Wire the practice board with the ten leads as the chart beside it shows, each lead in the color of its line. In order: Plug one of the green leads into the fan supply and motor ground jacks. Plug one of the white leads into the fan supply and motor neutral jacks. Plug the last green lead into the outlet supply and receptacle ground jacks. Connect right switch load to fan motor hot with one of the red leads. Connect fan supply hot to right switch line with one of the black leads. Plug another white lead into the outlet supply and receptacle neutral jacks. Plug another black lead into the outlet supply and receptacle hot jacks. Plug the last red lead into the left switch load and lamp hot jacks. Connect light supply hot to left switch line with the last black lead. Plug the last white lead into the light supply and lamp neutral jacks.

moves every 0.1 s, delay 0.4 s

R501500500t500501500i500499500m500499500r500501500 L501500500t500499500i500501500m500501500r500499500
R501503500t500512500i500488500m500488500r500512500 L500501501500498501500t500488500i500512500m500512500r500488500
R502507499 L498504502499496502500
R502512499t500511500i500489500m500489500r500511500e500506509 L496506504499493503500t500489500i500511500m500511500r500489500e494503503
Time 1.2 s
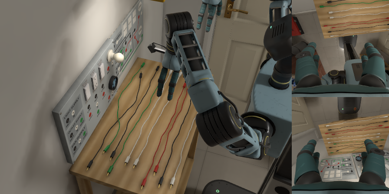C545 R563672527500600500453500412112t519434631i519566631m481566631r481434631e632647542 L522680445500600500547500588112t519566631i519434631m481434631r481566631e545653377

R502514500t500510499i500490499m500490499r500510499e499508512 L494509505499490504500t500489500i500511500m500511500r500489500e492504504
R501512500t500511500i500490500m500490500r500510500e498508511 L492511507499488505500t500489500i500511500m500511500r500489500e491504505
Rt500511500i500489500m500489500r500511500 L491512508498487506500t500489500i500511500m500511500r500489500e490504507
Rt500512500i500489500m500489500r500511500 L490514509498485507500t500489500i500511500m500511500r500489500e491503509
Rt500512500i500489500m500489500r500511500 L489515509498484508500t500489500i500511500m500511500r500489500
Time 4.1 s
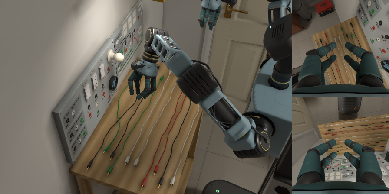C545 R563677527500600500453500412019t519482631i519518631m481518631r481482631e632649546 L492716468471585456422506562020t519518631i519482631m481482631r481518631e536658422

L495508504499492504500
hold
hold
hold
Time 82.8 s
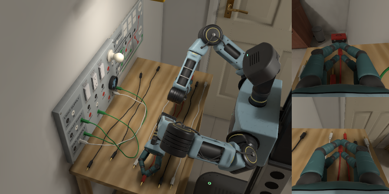C545 R551777552529541587595500468000t519495632i519507632m481508632r481490632e572705547 L500777420461541417410500543000t519505631i519493631m481491631r481510632e525707406

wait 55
R501498500 L501498501500501500500
R498492502500497499500 L499488506501503500500
R495484504500492498500e510485495 L497476513503507500500
R490479508499486497500e515477492 L492464520506512500500
R487477510499481495500 L488457526507517499500
R483477509500477494500 L483453529508521499500
R480479506500476493500 L480453532507523499500
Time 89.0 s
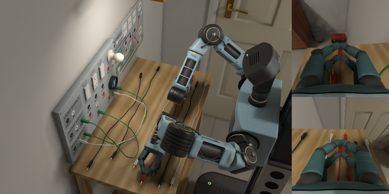C545 R550776552527541587596499471000t519495632i519507632m481508632r481490632e573703547 L499775422459541419411500545000t519505631i519493631m481491631r481510632e526705406

R476481501501475492500 L479455533507524499500
R474482496502475491500 L479457532506524500500
R472483490503475491500 L479459531505524500500
R472484485503475491500 L479462530504524500500
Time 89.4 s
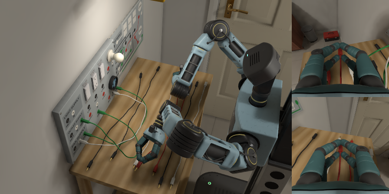C545 R544768555507540591600492495000t519495632i519507632m481508632r481490632e579697546 L493760432443549434423496564000t519505631i519493631m481491631r481510632e532699401

R470486479504475491500 L480464530504524500500
R469487474504476491500 L480466529504524501500
R467487469505476491500 L481468528503524502500
R466488465505476491500 L482470527503524502500
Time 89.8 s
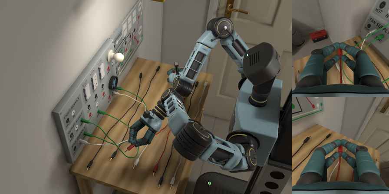C545 R535764553489539592597483518000t519495632i519507632m481508632r481490632e581694545 L487749441430553451439493579000t519505631i519493631m481491631r481510632e536696396

R465489462506475491500 L483472526503524502500e505501486
R464490459506475492500 L483474525503524502500
R463492456507475492500 L484475524502524503500
R461493453507476493500 L485478523502524504500
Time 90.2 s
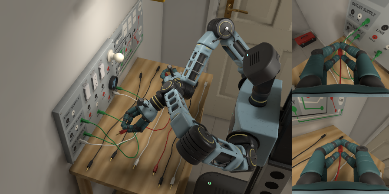C545 R525760544470537588587472541000t519495632i519507632m481508632r481490632e580693541 L481739451420554472461490592000t519505631i519493631m481491631r481510632e538695392

R460494451508476493500 L486479522502524504500
R458496450508475493500 L487481521503524504500
R456498451508475494500 L488483519503523505500
R454500452508475494500 L489485518503523505500
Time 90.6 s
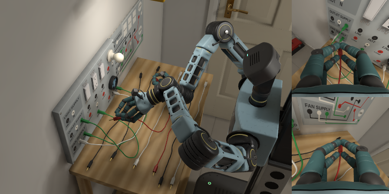C545 R512757531452534581571461559000t519495632i519507632m481508632r481490632e578693534 L475731459415552494486487598000t519505631i519493631m481491631r481510632e539696388

R451503456507475495500 L490487516503522506500
R450507461507476495500e479526495 L491489514503521505500
R450510472506480497500e477532502 L493492511503518505500
R453513482504485498500e476537507 L494495509502513503500
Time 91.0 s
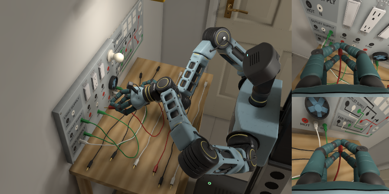C545 R496756514433532567548449572000t519495632i519507632m481508632r481490632e574696527 L470725466414547520514484598000t519505631i519493631m481491631r481510632e539700382

R459514495e478536508 L496497506501508502500
R467513503501495500500e483530506 L498498504
R478510506
hold
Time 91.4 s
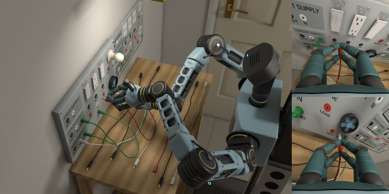C545 R480759504422531555531443576000t519495632i519507632m481508632r481490632e567704525 L468722470417543536532483593000t519505631i519493631m481491631r481510632e538704378

hold
L502499501
hold
hold
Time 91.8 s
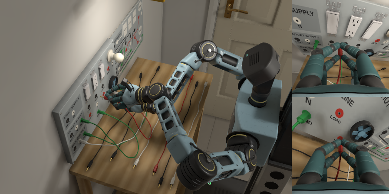C545 R472762505421531553528442577000t519495632i519507632m481508632r481490632e563712527 L467722471418543538534483592000t519505631i519493631m481491631r481510632e538705378

hold
hold
R502499501 L502499501
hold
hold
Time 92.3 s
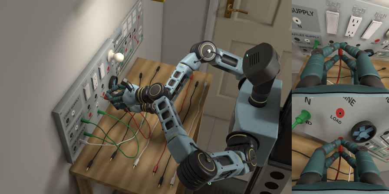C545 R472762506421531552528443577000t519495632i519507632m481508632r481490632e563712527 L467722471418543538534483592000t519505631i519493631m481491631r481510632e538705378

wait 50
R500501502
R498502504
R496502505
R495501504
R495499504
R494499503
R494498503
